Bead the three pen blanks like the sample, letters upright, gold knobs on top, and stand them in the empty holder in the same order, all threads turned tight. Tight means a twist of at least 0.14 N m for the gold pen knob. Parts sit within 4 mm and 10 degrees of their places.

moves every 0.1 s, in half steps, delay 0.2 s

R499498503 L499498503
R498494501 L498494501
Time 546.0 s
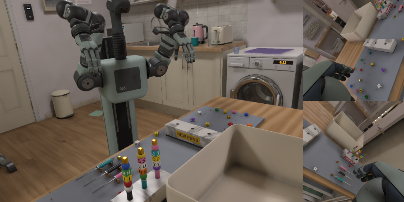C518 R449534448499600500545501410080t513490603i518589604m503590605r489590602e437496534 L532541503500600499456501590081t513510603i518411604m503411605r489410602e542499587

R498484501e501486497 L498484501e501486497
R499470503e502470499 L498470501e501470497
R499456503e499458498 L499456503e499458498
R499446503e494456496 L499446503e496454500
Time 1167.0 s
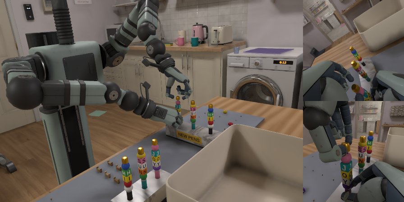C518 R517586443546567559579500438002t513528605i513549606m506537557r492535551e413537399 L518565442491597476406500534017t514481590i514440591m505463562r491466555e499482522

L494504501502434499500t500497499i500503499m500500499r500500499
L496504502500464500500t500499500i500501500m500500501r501500500
L496502502500488500500i500501500
L499500503t501496499i501504499m500500499r500500499
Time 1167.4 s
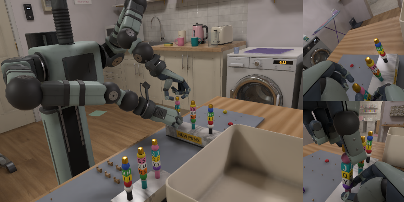C518 R517586442546567559579500438002t513528605i513549606m506537557r492535551e413537399 L518566442506596474403500476014t514480590i514442591m505463562r491466555e486482502

Lt500499500i500500501m500499500r499500500
Lt500497499i500504499m500500499
Lt500501501i500499501m500500501r500500501
Lt500499500i500503500
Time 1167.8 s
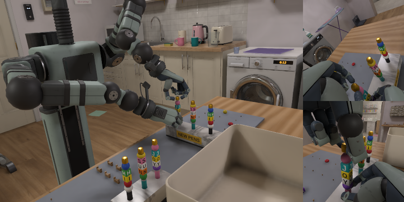C518 R517586443546567558579500438002t513528605i513549606m506537557r492535551e413537399 L518566442507596475403500474011t514477590i515444591m505463562r491466555e485483500

L502500504t500497501i500504501
Lt500496500
Lt500496500i500505500
L498498501500512500500i501506500
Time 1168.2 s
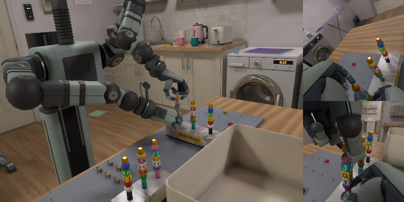C518 R517586443546567559579500438002t513528605i513549606m506537557r492535551e413537399 L519566442507597475403500475008t514476590i515447592m505464562r492466555e485483500

L500498500500532500500i501506500
L501498502500554500500t500503500i500504500
L502498504500574500500t501499498i501503497m500500499r500500499
L501498502498584501500t501494497i501505496m500500497r500500497e568504591
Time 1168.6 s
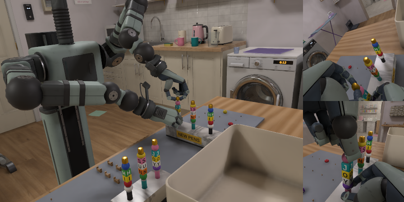C518 R517586442546567559579500438002t513528605i513549606m506537557r492535551e413537399 L518566442503597474400500490003t514474591i515452593m505463562r492466555e487482503

L500498500499588503500t501490495i502507494
L502498499498590501500t501491496i501506496m500500497
L499496498498590501500t501490496i502508496m500500497r500500498
L497496499500590500500i501509496r500500498
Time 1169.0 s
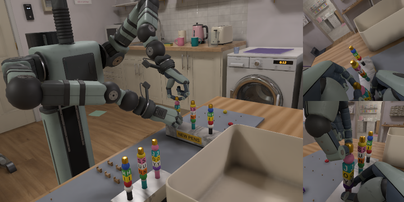C518 R517586443546567558579500438002t513528605i513549606m506537557r492535551e413537399 L518566442487597478413500549003t515473590i516453591m505463560r492466553e499482521

L496498497500590500500m500500497r500500498
L496498497498590501500t501490496i500510495r500500498
L497500499498588501500
L497500499500582500500t501490495m500500498r500500498
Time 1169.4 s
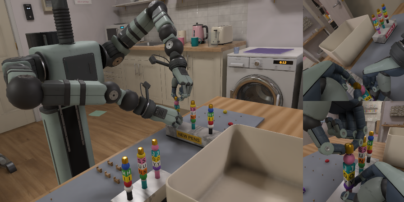C518 R517586443546567558579500438002t514528605i513548606m506537557r492535551e413537399 L518566442476597490461500592002t515473590i515453592m505463556r492466551e508489533

L496500500500566500500t501492496i502508495m500500498r500499498
L496500500500544500500t501496498i501504498m500500499r500500499
L496500500500520500500t501500500i499500500m500500501r500500501
Rt499506498i501496498 Lt500501500i499500500
